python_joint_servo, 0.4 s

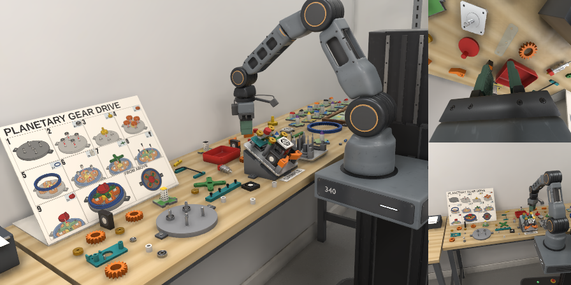R joints 81 22 108 0 50 -40, 125 -426 92, 0 0 -100, 67 74 0, 30. Torso joints 475. Base. Camera 1126 551 482, -63 -72 -29, -74 67 -7
arm.servo_j([1.421, 0.376, 1.887, 0.006, 0.877, -0.693])
arm.gripper.move(0.030)
torso.move(0.475)
base.move(0.000, 0.000, 0.000)

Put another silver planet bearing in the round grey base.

arm.servo_j([1.628, 0.474, 1.736, -0.004, 0.933, -0.877])
